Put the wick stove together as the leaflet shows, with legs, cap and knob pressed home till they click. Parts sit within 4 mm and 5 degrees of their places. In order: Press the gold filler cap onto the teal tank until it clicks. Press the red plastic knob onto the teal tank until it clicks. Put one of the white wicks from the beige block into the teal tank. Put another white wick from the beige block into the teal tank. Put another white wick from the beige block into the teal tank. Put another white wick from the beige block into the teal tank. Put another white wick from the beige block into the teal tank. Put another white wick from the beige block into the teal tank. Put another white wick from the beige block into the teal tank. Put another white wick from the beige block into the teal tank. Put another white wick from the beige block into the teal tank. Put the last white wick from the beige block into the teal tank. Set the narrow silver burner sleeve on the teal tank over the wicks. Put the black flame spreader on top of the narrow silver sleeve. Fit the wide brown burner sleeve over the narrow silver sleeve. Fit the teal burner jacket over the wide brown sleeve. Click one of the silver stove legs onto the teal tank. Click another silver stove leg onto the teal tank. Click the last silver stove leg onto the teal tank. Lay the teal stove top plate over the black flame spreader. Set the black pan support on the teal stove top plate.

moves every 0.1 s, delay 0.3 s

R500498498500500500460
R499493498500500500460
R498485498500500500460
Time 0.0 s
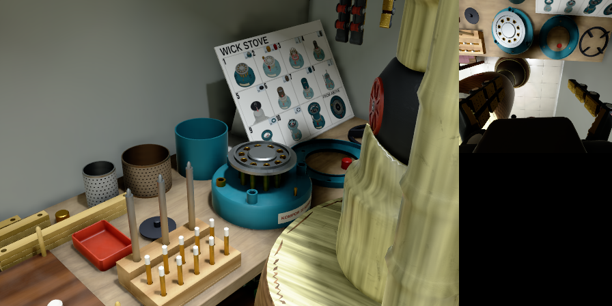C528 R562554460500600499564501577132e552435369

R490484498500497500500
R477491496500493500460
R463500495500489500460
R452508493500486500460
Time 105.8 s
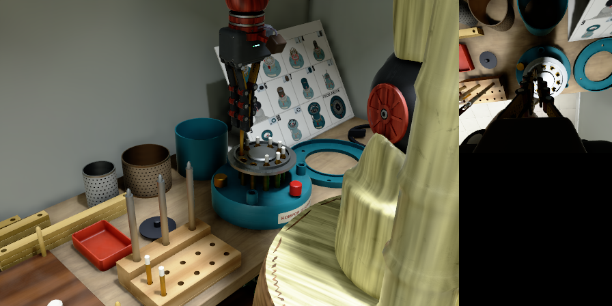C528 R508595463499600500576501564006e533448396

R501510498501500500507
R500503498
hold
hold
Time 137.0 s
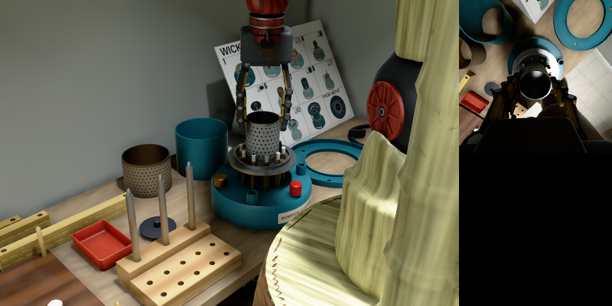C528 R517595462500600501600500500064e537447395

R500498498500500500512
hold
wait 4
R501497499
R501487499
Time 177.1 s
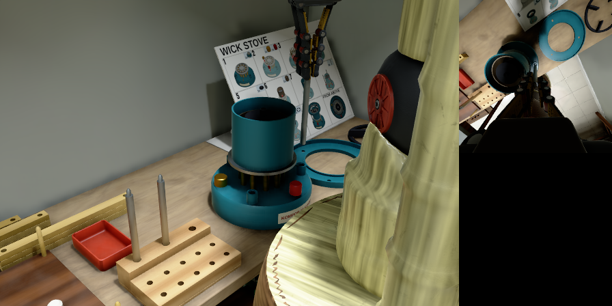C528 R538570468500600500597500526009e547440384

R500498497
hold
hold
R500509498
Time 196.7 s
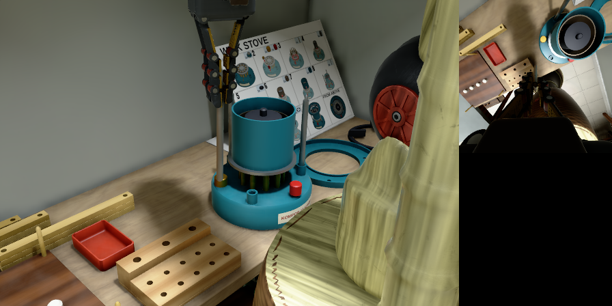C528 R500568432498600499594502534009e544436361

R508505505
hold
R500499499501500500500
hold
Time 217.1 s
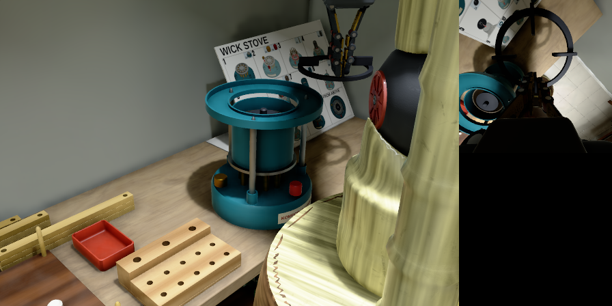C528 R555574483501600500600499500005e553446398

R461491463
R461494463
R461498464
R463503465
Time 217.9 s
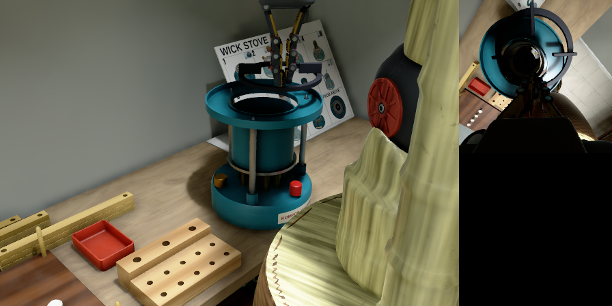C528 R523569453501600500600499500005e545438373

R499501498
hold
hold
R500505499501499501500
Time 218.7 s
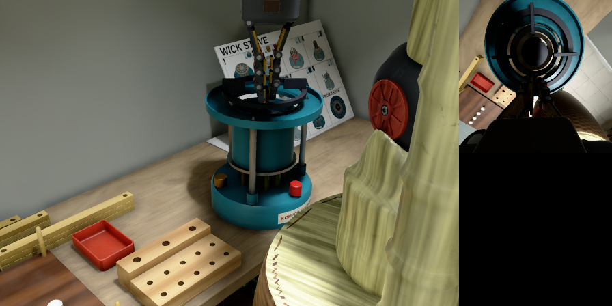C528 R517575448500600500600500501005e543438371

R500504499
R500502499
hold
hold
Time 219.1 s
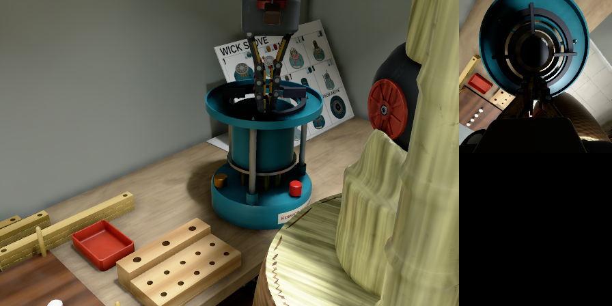C528 R517579448500600500600500501005e543439374

R501499499501500500510
hold
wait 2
R500499499
hold
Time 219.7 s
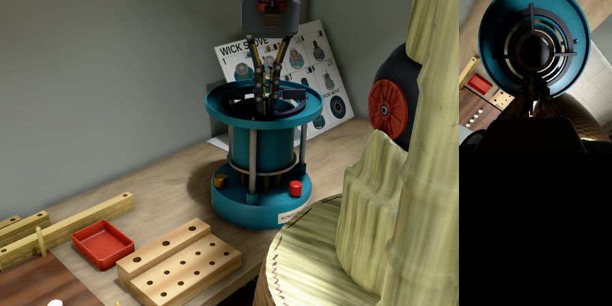C528 R517579448500600500600500501007e542440374

R500492499
R501480499
R502467496500500501540
R504457490500500501540
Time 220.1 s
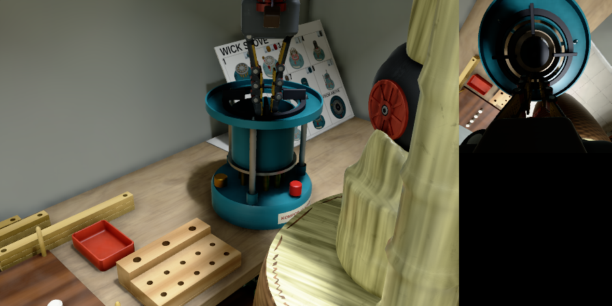C528 R517579448500600501600500501016e542440374

R507455483500500500540
R510460473499500499540
R511470470499500499540
R510481474499500500540
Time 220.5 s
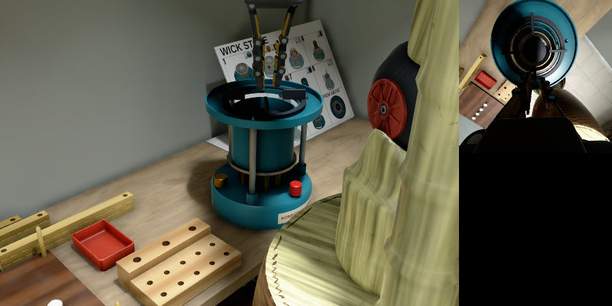C528 R518564446499600501600501501016e546437365

R507490483499500500540
R503496493499500500540
R501499499499500500540
R501500500499500500540
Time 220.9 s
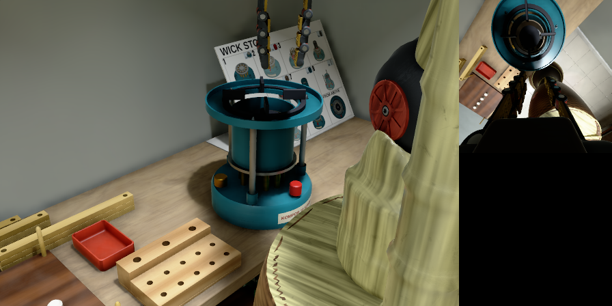C528 R522554434499600501600501501046e551435348

R502499499500500500532
hold
hold
hold
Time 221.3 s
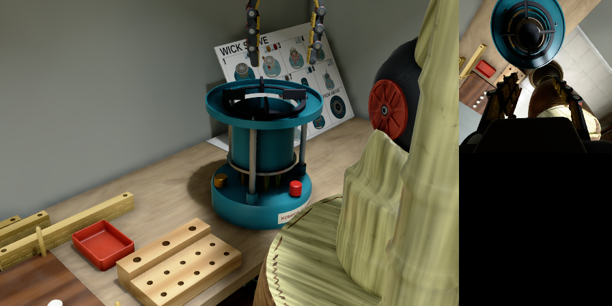C528 R522553434499600500600501501082e552435346

hold
hold
hold
hold
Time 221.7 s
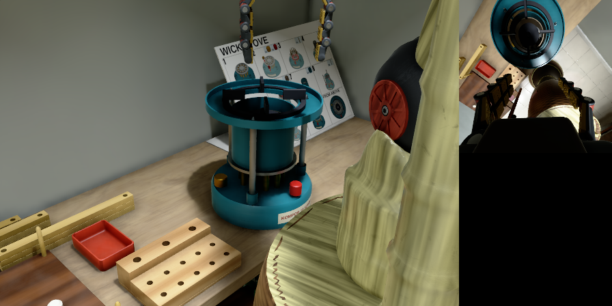C528 R522553433499600501600501501100e552435346

R502498500
hold
hold
R501499499
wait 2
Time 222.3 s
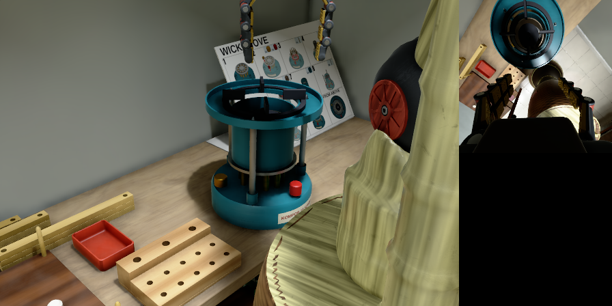C528 R523553434499600501600501501100e552435346

hold
hold
hold
hold
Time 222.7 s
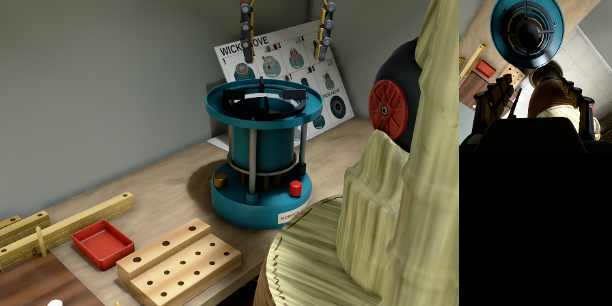C528 R523553434499600501600501501100e552435346

hold
hold
hold
hold
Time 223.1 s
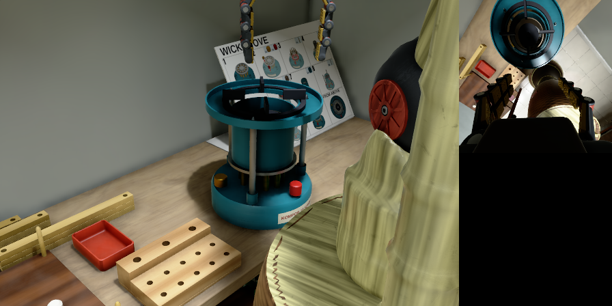C528 R523553434499600501600501501100e552435346

done
